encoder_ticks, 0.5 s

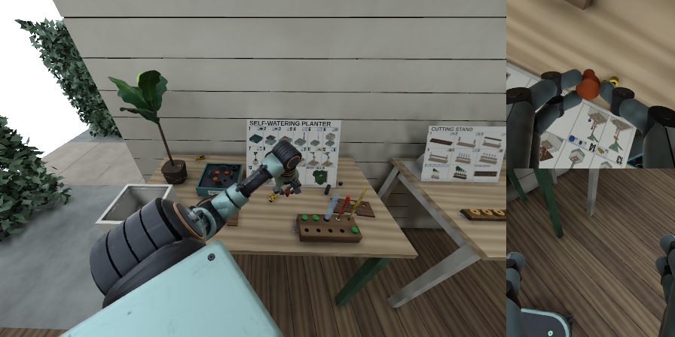R joints -57 12 137 0 -28 91, 306 -245 844, 78 7 -63, 17 -98 10, 126, tips 0 -75 146, 12 74 147, -12 74 147. L joints 18 34 108 28 -107 -10, 525 408 956, 28 12 -95, -92 31 -24, 15, tips 0 16 145, 12 -16 146, -12 -16 146. Torso joints 723. Base. Head 53 39. Camera 102 69 1498, 46 63 -63, 80 -59 0
1395,2190,3607,2046,1728,3085,126,0,-75,146,12,74,147,-12,74,147,2253,2433,3272,2368,831,1935,15,0,16,145,12,-16,146,-12,-16,146,723,0,0,2048,2657,2491

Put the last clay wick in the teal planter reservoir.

1395,2189,3607,2045,1728,3085,126,0,-75,146,12,74,147,-12,74,147,2273,2577,3126,2463,867,2095,1,0,8,142,12,-10,144,-12,-10,144,723,0,0,2048,2656,2491
